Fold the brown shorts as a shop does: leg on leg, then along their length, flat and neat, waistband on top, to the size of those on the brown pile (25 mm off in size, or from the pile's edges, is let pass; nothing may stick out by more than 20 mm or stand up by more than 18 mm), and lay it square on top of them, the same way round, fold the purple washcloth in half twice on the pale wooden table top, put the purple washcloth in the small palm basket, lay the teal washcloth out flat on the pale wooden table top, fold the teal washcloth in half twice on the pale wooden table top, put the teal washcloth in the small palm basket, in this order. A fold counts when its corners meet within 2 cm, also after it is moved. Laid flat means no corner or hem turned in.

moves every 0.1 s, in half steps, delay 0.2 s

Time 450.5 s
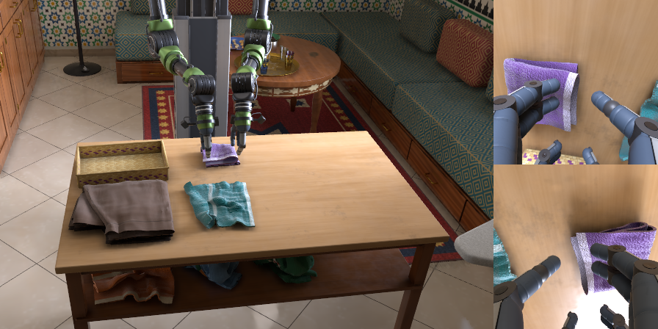C531 R473739665507599512484489598034t500474646i512525647m488525647e424674750 L501739672489599509522511403036t500527646i512474646m488474647e515674769

hold
hold
R494500505494514501500t500496500i500504500m500504500
R487498508489528502500t500488500i500513500m500512500
R481496513485538504500t500483500i500518500m500517500
R480494515483540503500t500486500
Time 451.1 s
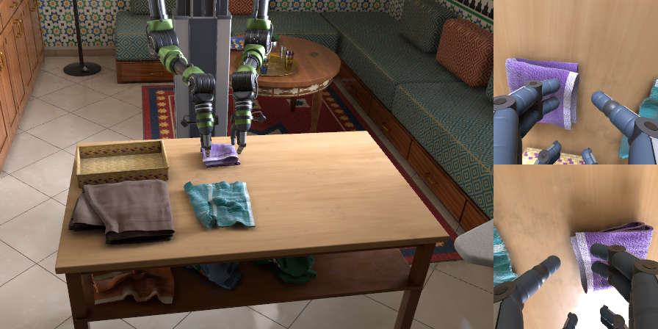C531 R473738665507599511486490599035t500473646i512525647m488526647e424674751 L501738672489599509522511403036t500527646i512474646m488474647e515674769

R477496518483540503500m500509500
R476496520484540501500
R477494523486540500500
R474494526484540499500
R472494529484540499500
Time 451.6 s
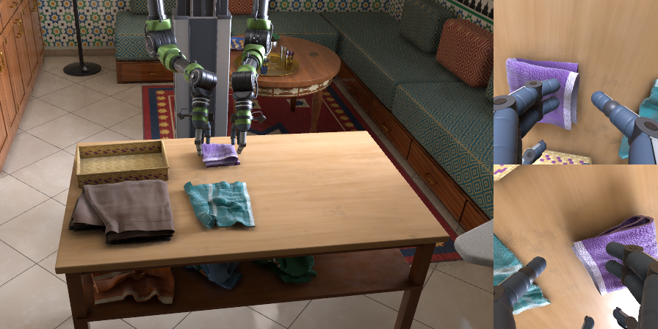C531 R468737667506600499514501599068t500457646i512542647m488542647e420676759 L501738672489599509522511403036t500527646i512474646m488474647e515674769

R471494531482540497500
R470494535483540496500
R472494539483540493500
R473496542484540491500
R473496545484540489500
